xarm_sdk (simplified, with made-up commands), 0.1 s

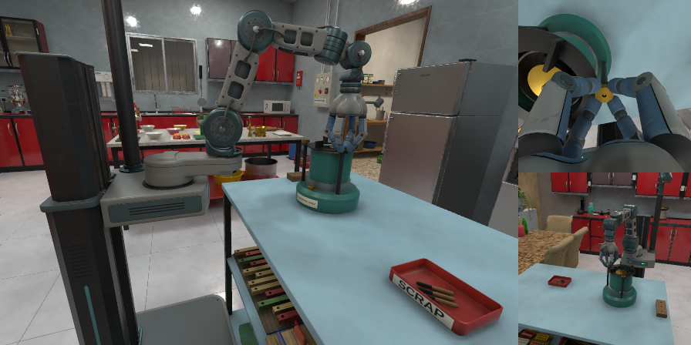R 585 -129 234, 0 0 -100, -86 -51 0, 20, tips 0 -20 157, 19 0 157, 0 19 157, -19 0 157. Base. Camera 72 -758 374, 33 90 -29, 94 -34 2
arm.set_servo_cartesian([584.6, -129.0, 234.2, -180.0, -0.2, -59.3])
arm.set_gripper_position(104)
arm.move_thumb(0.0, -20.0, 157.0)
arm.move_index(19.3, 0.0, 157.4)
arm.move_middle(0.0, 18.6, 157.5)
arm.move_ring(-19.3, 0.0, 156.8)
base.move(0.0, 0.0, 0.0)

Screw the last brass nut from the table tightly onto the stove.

arm.set_servo_cartesian([584.8, -128.0, 235.1, -180.0, -0.2, -64.8])
arm.set_gripper_position(23)
arm.move_thumb(0.0, -1.6, 146.9)
arm.move_index(-9.7, 0.0, 138.8)
arm.move_middle(0.0, -10.7, 139.0)
arm.move_ring(7.8, 0.0, 139.6)
base.move(0.1, 0.0, 0.0)
